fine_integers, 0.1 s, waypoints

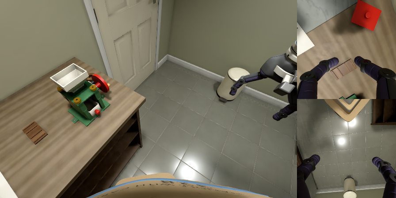R 270 -334 257, 0 0 -100, 78 62 0, 104, tips 0 -61 146, 0 60 147. L 351 557 163, 9 14 -99, 94 33 13, 30, tips 0 24 146, 0 -23 146. Base. Camera 89 -8 572, 59 -8 -80, -13 -99 0
27012,-33376,25711,-13600,-28285,-6,10389,0,-6089,14640,0,5960,14701,35060,55730,16304,-17983,-25513,-2684,2998,0,2358,14627,0,-2301,14643,0,0,0

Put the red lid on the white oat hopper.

27012,-33419,25703,-13596,-28276,-6,10324,0,-6048,14645,0,5991,14696,36320,58703,14236,-8792,-30633,-3196,2881,0,2356,14632,0,-2310,14638,-5,9,-10
